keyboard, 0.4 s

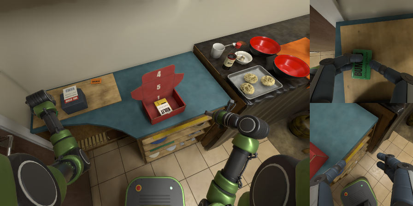R 314 645 330, 21 85 49, 92 0 -39, 73, tips 0 -46 146, 12 44 147, -12 44 146. L -625 755 399, -39 91 -16, -21 9 97, 24, tips 0 25 129, 12 -6 130, -12 -25 130. Base. Head 0 57. Camera 778, 0 84 54, 100 0 0

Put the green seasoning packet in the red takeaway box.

L> d1 r14 i1 l3 z20 thumb 0 8 3 index 0 -22 1 middle 0 -8 4
